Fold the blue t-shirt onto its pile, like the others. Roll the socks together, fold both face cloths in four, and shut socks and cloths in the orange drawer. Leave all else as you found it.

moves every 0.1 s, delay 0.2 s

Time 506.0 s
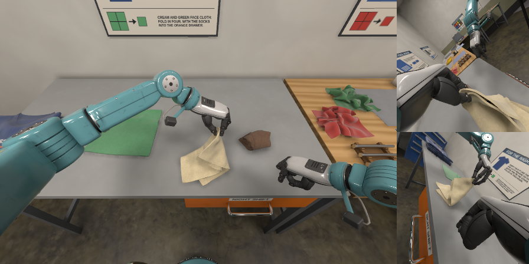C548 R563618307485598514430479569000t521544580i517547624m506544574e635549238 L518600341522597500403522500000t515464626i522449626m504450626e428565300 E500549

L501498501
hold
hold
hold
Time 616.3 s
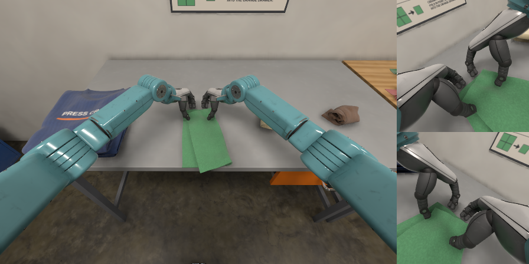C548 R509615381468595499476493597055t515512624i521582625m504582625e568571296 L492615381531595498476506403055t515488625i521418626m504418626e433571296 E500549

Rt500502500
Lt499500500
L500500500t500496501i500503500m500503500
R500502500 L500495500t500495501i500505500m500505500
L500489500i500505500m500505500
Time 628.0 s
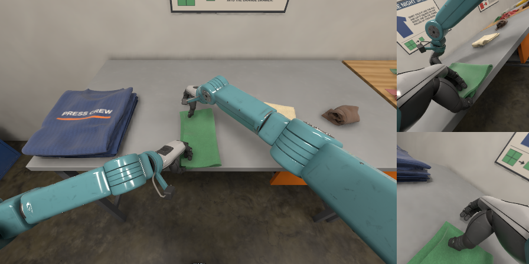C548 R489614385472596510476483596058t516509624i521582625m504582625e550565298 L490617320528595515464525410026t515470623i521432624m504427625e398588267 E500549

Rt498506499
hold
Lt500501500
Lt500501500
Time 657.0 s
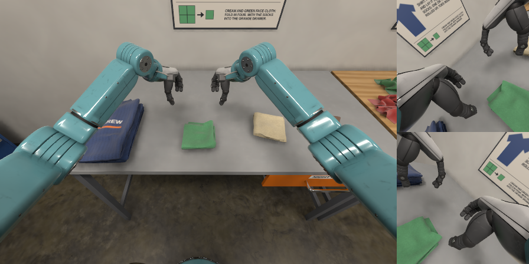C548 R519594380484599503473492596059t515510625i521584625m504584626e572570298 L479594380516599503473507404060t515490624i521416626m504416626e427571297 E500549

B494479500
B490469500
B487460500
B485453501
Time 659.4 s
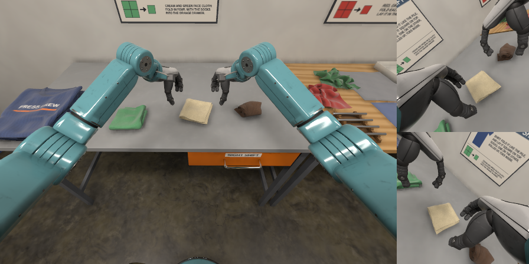C548 R519594380484599503473492596059t515510625i521584625m504584626e572570298 L479595380516599503473508404060t515490624i521416626m504416626e427571297 E500549

E486507
E466517
E452523
E457521
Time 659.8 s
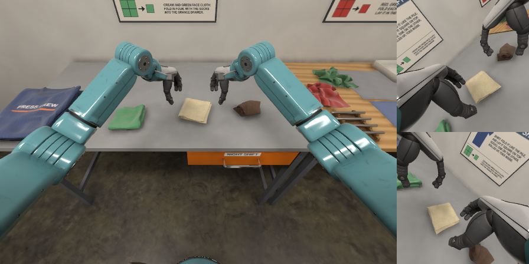C549 R514594381484599503470492595059t515510625i521584625m504584626e570569300 L475594379516599504476507403060t515490624i521416626m504416626e425570295 E498550

hold
hold
hold
hold
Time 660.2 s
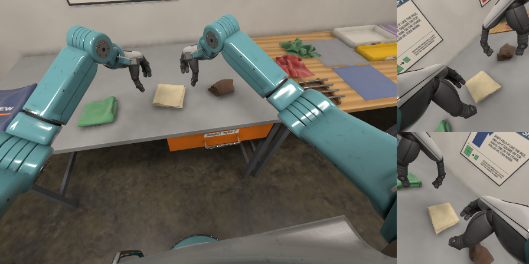C554 R489592382484599500454492589059t515510625i521584625m504584626e558568312 L450593374515599506492508401060t515490624i521416626m504416626e416569283 E489554

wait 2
R501501499t500498500i500499500m500499500
R508505491502501500500t500503500i500494500m500493500
R518510482503503500500t500509500i500488500m500488500
R527517474505504500500t500509499
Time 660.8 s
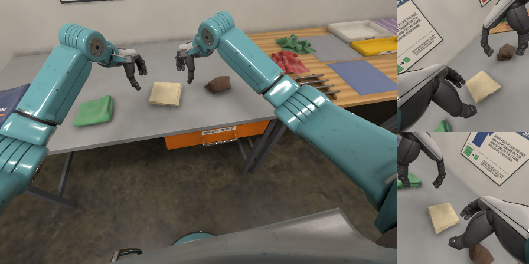C554 R489593381484599501454491589058t515509625i521582625m504582626e560570312 L449593374515599506493507401060t515490624i521416626m504416626e415569282 E488554

R532521469506505500500t500509500i500495500
R533525466506505500500t500503499i500497499m500498499
R532525468506505499500t501513497i499489498m500494498
R529526471507505499500t500502500i500499500m500499500
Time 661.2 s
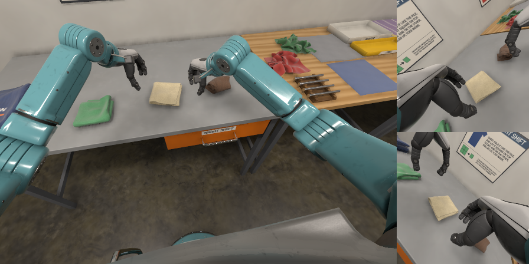C554 R502601369484598511461483590037t515520625i521572625m504572625e576582302 L449593374515599506493507401060t515490624i521416626m504416626e415569282 E488554

R527527473507505500500t500508499i500496500m500497500
R524528476506505500500t499496501i500505501m500502501
R521529479506505499500
R518530483506505499500t500496501
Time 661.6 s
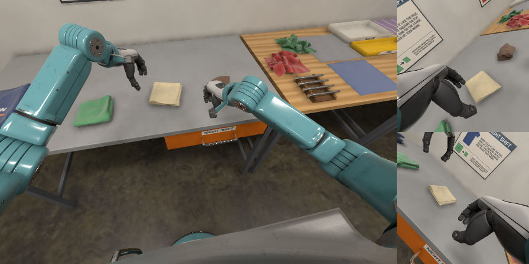C554 R514613358486596522467474591027t515526624i521568625m504569625e589590288 L449593374515599506493507401060t515490624i521416626m504416626e415569282 E488554

R515532486506505500500m500501500
R514534487505504500500e509510473
R513536488505504500500e507509474
R513538490505504500500
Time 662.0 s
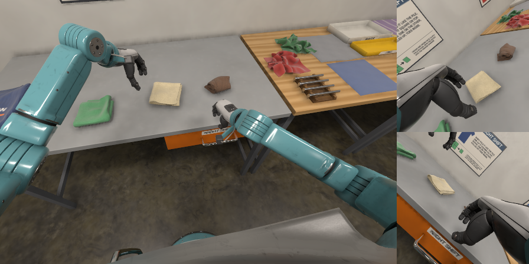C554 R521626351488594531474467590034t515522625i521571625m504571625e595595275 L449593374515599506493507401060t515490624i521416626m504416626e415569282 E488554

R511538491504504500500
R509537492504504500500
R507534493505504500500
R504530495504503500500
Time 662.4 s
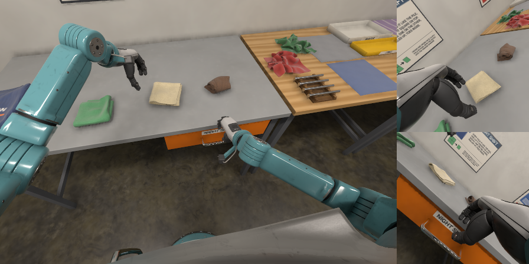C554 R525640348489592537478461590034t515522625i521571625m504571625e595598266 L449593374515599506493508401060t515490624i521416626m504416626e415569282 E488554

R502527498503503500500
R501524501e489507494
R500522502e491504499
R499519505
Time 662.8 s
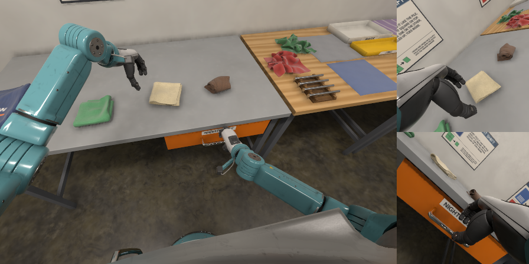C554 R527653347491590543482456588034t515522625i521571625m504571625e589604258 L449593374515599506493507401060t515490624i521416626m504416626e415569282 E488554

R499517507
R498515509
R498513511
R498510510
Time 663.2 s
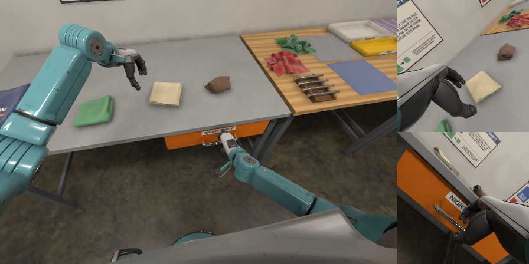C554 R526661350491590543482456588034t515522625i521571625m504571625e584606259 L449593374515599506493508401060t515490624i521416626m504416626e415569282 E488554

R498506508
hold
hold
R501500500
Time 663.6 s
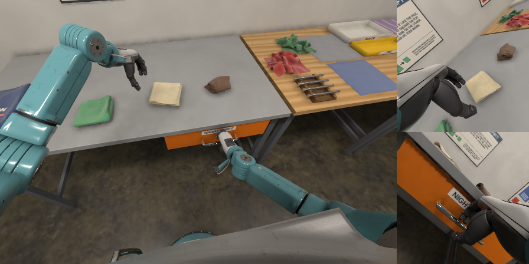C554 R525664353491590543482456588034t515522625i521571625m504571625e581606261 L449593374515599506493507401060t515490624i521416626m504416626e415569282 E488554

hold
Rt500504500i500497500m500497500
R500502501t500506500i500495500m500495500
R500504502499500499500t500506500i500495500m500495500
Rt500505500i500495500m500495500
R499501501499500500500t500505500i500495500m500495500
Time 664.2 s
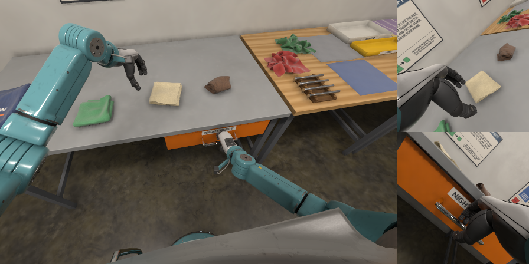C554 R526665353491590542482457588026t515527625i521568625m504568625e581606261 L449593374515599506493508401060t515490624i521416626m504416626e415569282 E488554

Rt500504500i500495500m500495500
Rt500505500i500495500m500495500
Rt500505500i500495500m500495500
Rt500505500i500495500m500495500
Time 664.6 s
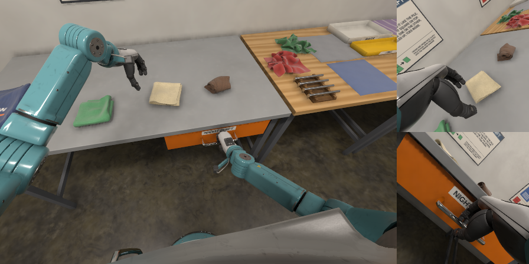C554 R525665353492591541482458589015t515532625i521562625m504562625e581606262 L449593374515599506493508401060t515490624i521416626m504416626e415569282 E488554

Rt500505500i500494500m500495500
Rt500505500i500494500m500495500
Rt500505500i500499500m500494500
Rt500507497i500494497m500498498
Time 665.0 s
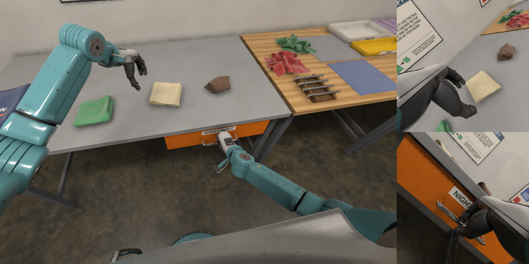C554 R525665354492591541482458589003t516538625i521556626m504556626e580606262 L449593374515599506493507401060t515490624i521416626m504416626e415569282 E488554

Rt502522490i499484493m500494496
Rt504533481i498476487m501490493
Rt505534480i497474486m501488493
Rt504532481
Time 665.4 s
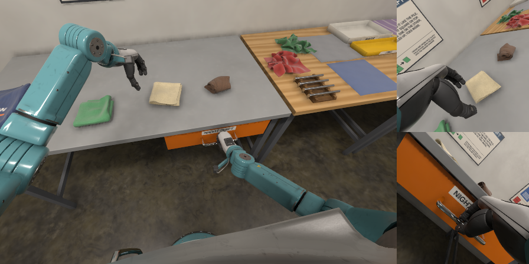C554 R525665353492591541482458589000t516541624i522555625m504553625e580606262 L449593374515599506493507401060t515490624i521416626m504416626e415569282 E488554

Rt504531482m500491495
R500495498
R501495495
R501496492500500500500
R502495489499500500500
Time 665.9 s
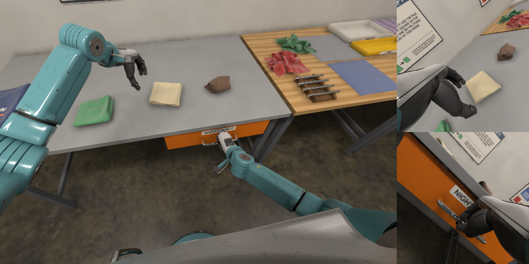C554 R526666353492591541482458589000t516544623i522553625m506551624e580606261 L449593374515599506493507401060t515490624i521416626m504416626e415569282 E488554

R502495485
R503496483499499499500
R503495483497499499500
R503495483496500499500
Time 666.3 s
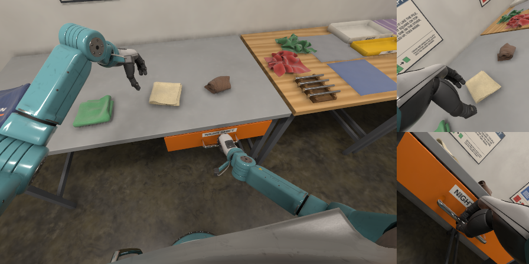C554 R526666349492591540483460590000t516544623i522553625m506551624e583606258 L449593374515599506493507401060t515490624i521416626m504416626e415569282 E488554

R503495481496500499500
R504495480496499499500e515495494
R504495478496499500500e516495493
R504496477497500500500e514495491
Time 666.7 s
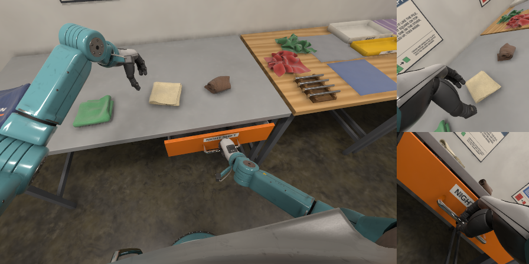C554 R528666342494594534482465592000t516544623i522553625m506551624e587605256 L449593374515599506493507401060t515490624i521416626m504416626e415569282 E488554

R504496475496500499500e514495489
R505495473496500499500e514495488
R505495472496500499500
R505495471496499499500
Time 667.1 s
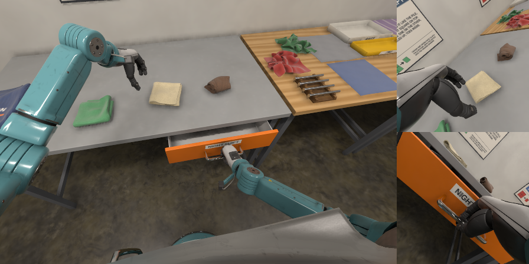C554 R530666332494596529481471594000t516544623i522553625m506551624e592603251 L449593374515599506493507401060t515490624i521416626m504416626e415569282 E488554

R506496469496499499500
R506496469496500499500
R505495474497500499500
R503495481498500500500
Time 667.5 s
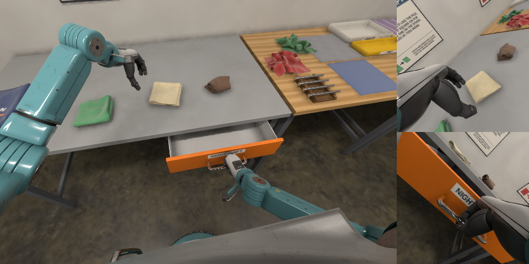C554 R532666322495597524481476595000t516544623i522553625m506551624e596602247 L449593374515599506493507401060t515490624i521416626m504416626e415569282 E488554

R502496490
hold
Rt505531482i497475486
R500495499
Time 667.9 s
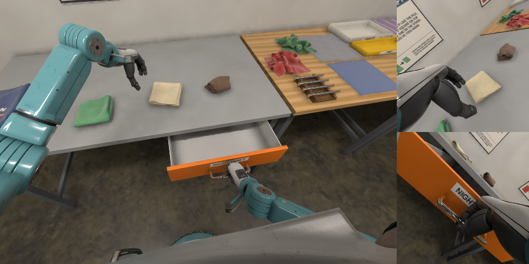C554 R533666314496598521481479596000t516544623i522553625m506551623e598600242 L449593374515599506493507401060t515490624i521416626m504416626e415569282 E488554

R500495498
R501496495499500500500
R501496490498500499500
R503496485497499499500
R503496481497499500500e510493496
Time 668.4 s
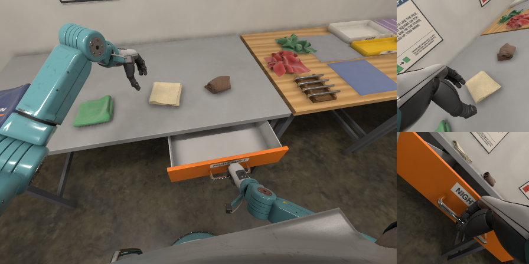C554 R534666312497598519481481596000t516544623i521553625m506551623e599600241 L449593374515599506493507401060t515490624i521416626m504416626e415569282 E488554

R504496479496500499500
R504497479496500499500
R504497480496500499500
R504497480496500499500
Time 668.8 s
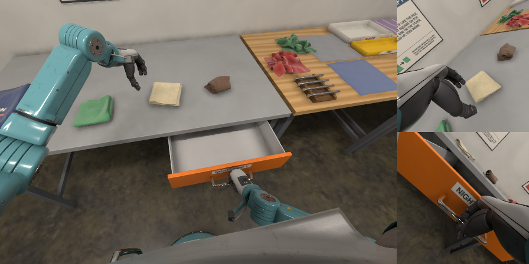C554 R535666304497599514481486597000t516545622i521553624m506550623e602598239 L449593374515599506493507401060t515490624i521416626m504416626e415569282 E488554

R504497479496500499500
R504497479496500499500
R504497479496500499500
R503498480496499500500
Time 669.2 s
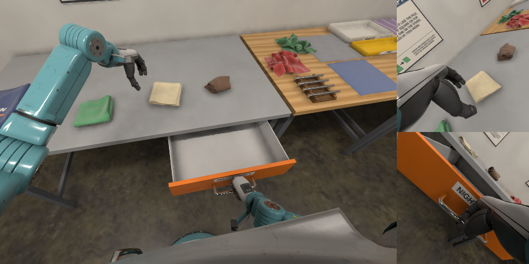C554 R537666296499600508481491598000t516545622i521553625m506550623e604596236 L449593374515599506493507401060t515490624i521416626m504416626e415569282 E488554

R503498483496499500500
R502498487
Rt506529483i497474486
hold
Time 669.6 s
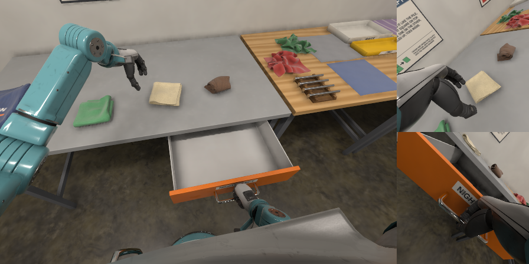C554 R538666290499600504480496598000t516545622i521553624m506550623e606595234 L449593374515599506493507401060t515490624i521416626m504416626e415569282 E488554

hold
R500496497501500500500t504523488i498480490m499494496
R500495497503500500500t501508497i499493497m500498499
Rt500499500i501500500m500501500
R500495499t500499500i501501500
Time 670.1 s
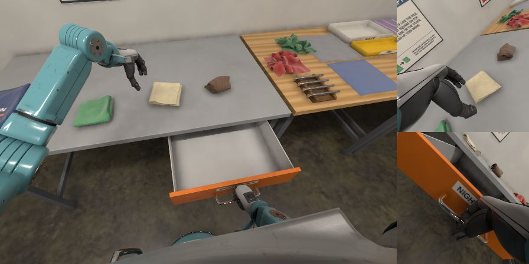C554 R538666289499600505480495598000t516545622i521553625m505550623e606594232 L449593374515599506493507401060t515490624i521416626m504416626e415569282 E488554

Rt500499499i500500499m500501499
Rt500499499i499500499m501501499
R500498499t500495500i499504499m501504499
Rt500486501i500511500m500512500
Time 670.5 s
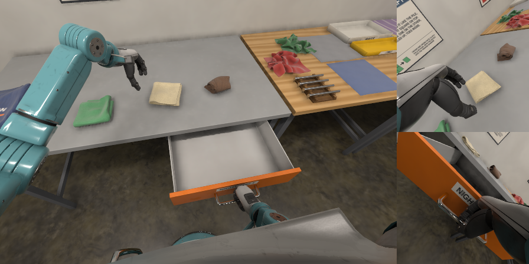C554 R538665289499600506480494598000t516541623i522557625m506554625e606594232 L449593374515599506493507401060t515490624i521416626m504416626e415569282 E488554

Rt499482501i499516499m499517499
Rt499487501i499512500m498518500
Ri500504501m497514500
Ri500499501m497509500
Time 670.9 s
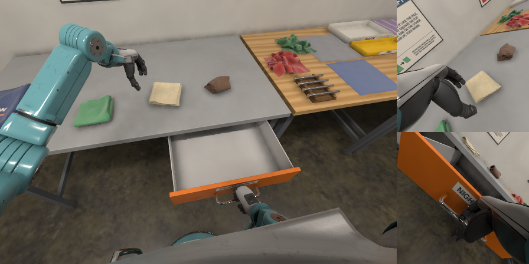C554 R538665289499600506480493598027t515527624i521570625m506567624e606594232 L449593374515599506493508401060t515490624i521416626m504416626e415569282 E488554

hold
R501500501500500500500i500497499m498504500
Ri500496499m499502500
Rm499501501
Ri500496500m500500501
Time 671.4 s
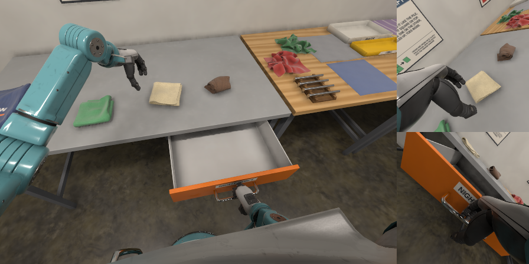C554 R538665289498600507480493598035t515523624i521572625m503575625e606594232 L449593374515599506493507401060t515490624i521416626m504416626e415569282 E488554

Ri500495500
R501500500m501499500
R501496498500500500500m501499500
R501490497501500500500i500495499m501499500e505496501
R501482495m500498500
R500474495502500501500m500497500
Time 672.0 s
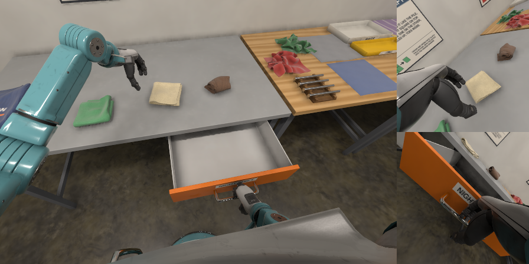C554 R539663289499600508480492598035t515523624i521573626m504574626e607593232 L449593374515599506493507401060t515490624i521416626m504416626e415569282 E488554

R500471496m500497500
R500470500501499500500i500501500
R501467503i500503500
R502464507499498500500 L500499500
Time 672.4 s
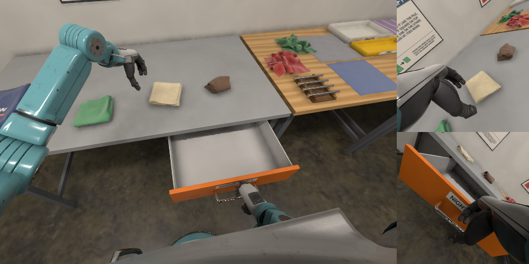C554 R538651288498600510480490597031t515523624i521567625m504571626e611590231 L449593374515599506493508401060t515490624i521416626m504416626e415569282 E488554

R502464510499498500500e511493518
R501474510499498499500 L500498500
R501488505 L499499500500499500500
hold
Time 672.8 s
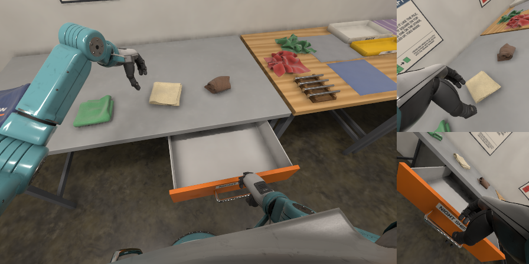C554 R539637291498600509477491597032t515523624i521570625m504570625e615587237 L449592374515599506493507401060t515490624i521416626m504416626e415569282 E488554

hold
hold
hold
hold
R499500500
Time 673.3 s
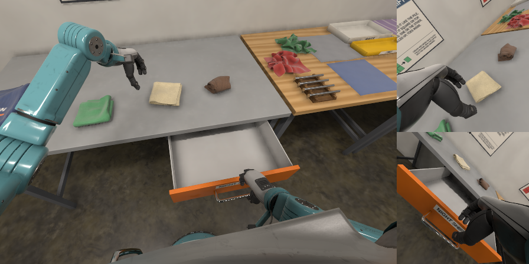C554 R539637292498600508477492597032t515523624i521570625m504570625e615587238 L449592374515599507493508401060t515490624i521416626m504416626e415569282 E488554

R498500500
hold
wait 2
R500499502t500494501i500507501m500506500 L494499498500499501500t501495500i500505500m500506500
Rt500488501i500512501m500512500 L489498495500497502500t501489500i500511500m500511500
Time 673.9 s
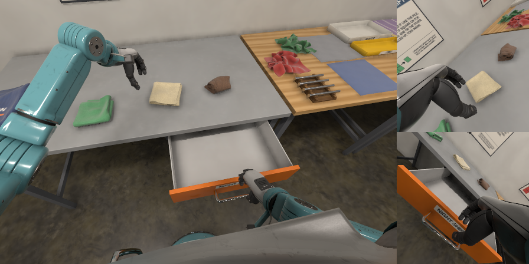C554 R539637292498600508477492597032t515523624i521570625m504570625e614587238 L449592374515599507493508401060t515490624i521416626m504416626e415569282 E488554

R500499501t500484500i500516500m500516500 L491498496t500493500i500507500m500507500
Rt500482500i500517500m500517500 L497499499t500490499i500506499m500503499
Rt500482500i500518500m500517500 Lt499500500i500503500m500502500
Rt500482499i500514500m500517500 Lt500499500i500502500
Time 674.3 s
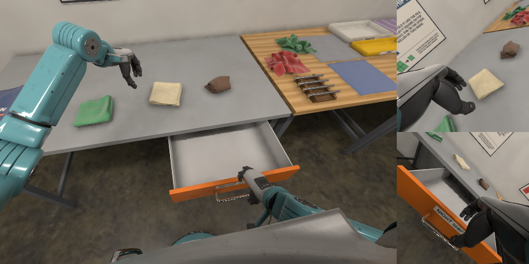C554 R539636292498600508477492597065t515507625i521587626m504587626e615587238 L446591373513599507496508400042t515481624i521425625m504425625e413569281 E488554

Ri500509499 Lt501486497i500511498m500507499
Ri500505499 Lt500498500i500501500m500502500
Lt501492499i500505499m500504499
R500500505 L498500499500499500500t500506501i500495501m500498500
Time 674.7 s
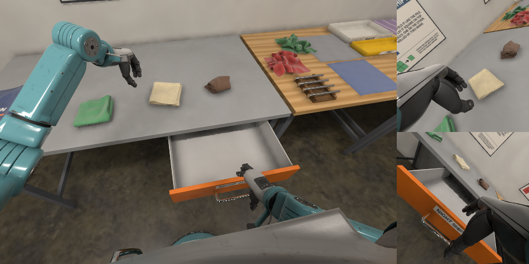C554 R539636292498600508477492597096t515490624i521601626m504603626e615587238 L446591373513599507496507400027t516473623i521432624m504429625e413569281 E488554

R499499517500499500500 L494499497500499501500
R498498530500498500500 L488499495500498501500m500498501
R497496542499497501500 L483499494499497501500
R497493548499496501500 L479498492499497502500
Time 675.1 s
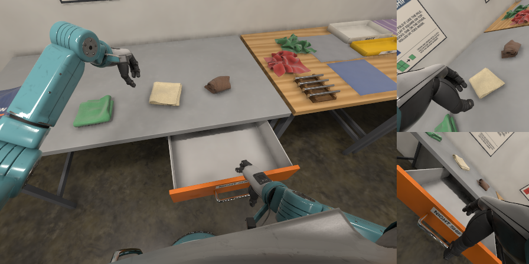C554 R539636299498600508476492597096t515489623i522604625m504604626e614589243 L443591372512599507498508400035t515478624i521428625m504428625e411569280 E488554

R498490549500496500500e496499539 L477497491500496502500
R499486548500496500500e496496538 L475498491500496502500
R499480547500496500500 L473498491500496502500
R499476546500496500500 L473497491499496502500
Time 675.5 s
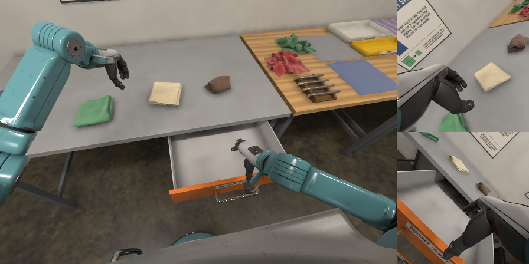C554 R538633316498600507471493595096t515489623i522604625m504604626e612589254 L435590368509599507502507400036t515478624i521428625m504428626e407570278 E488554

R499473544500496500500 L473497490499496502500
R500472544500496501500 L474498490500496503500
R500473544501496501500 L475498490500496502500
R500473543501497500500 L476498491499497502500
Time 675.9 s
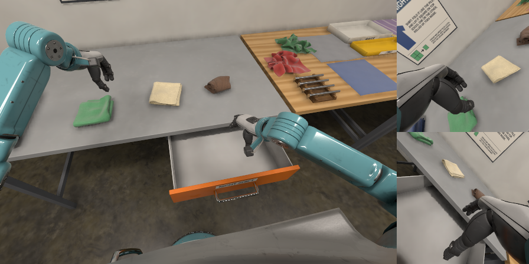C554 R537621338497600506464493593096t515489623i522604625m504604626e608586273 L422589364505600508509507401036t515478624i521428625m504428626e400570272 E488554

R500473543500498500500 L476498491499497502500
R501472543500498500500 L477498492500497501500
R501471542501497500500 L478498491500497501500
R501471542501497500500 L479498491500497501500
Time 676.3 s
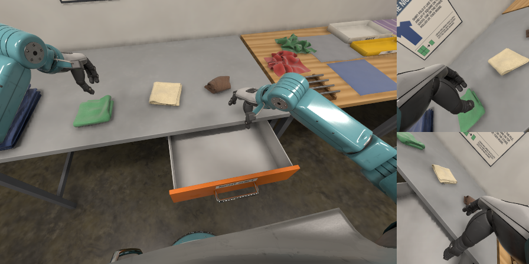C554 R537610357497600506460493592096t515489623i522604625m504604626e603581286 L412588360502600507513507401036t515478624i521428625m504428626e395570268 E488554

R501471542500497500500 L479499491500497501500
R501470541500498500500 L479499492499497502500
R501468540501498500500 L481498492499498502500
R502471536501498500500 L483498492500498501500
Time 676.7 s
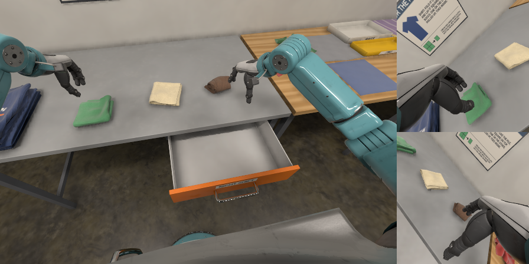C554 R538597374497600506457493590096t515489623i522604625m504604626e595575298 L403588356500600507517507402036t515478624i521428625m504428626e391569264 E488554

R502478527501498500500 L487499494500498501500
R501487517 L492500496
R500494508
hold
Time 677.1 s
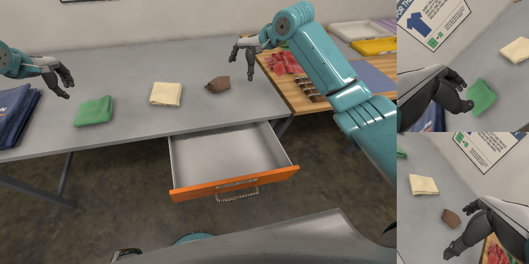C554 R538588386496600506454493589096t515489623i522604625m504604626e589568305 L397587354498600507520507402036t515478624i521428625m504428626e388569262 E488554

hold
R501500499500500500500
hold
R500500500
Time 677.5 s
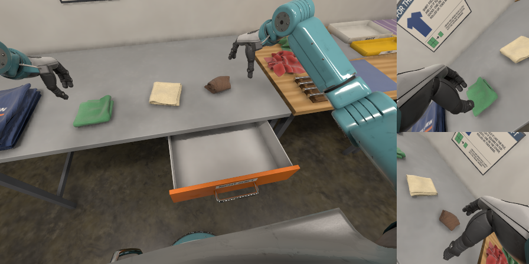C554 R538587387496600507454492589096t515489623i522604625m504604626e588567307 L397587353498600507520507402036t515478624i521428625m504428626e388569261 E488554

R500502500 L500502500
R500508501e499508501 L500507500e500507501
R500516501e498518502 L500515501e501518503
R499524501e498526502 L500523501e502527503
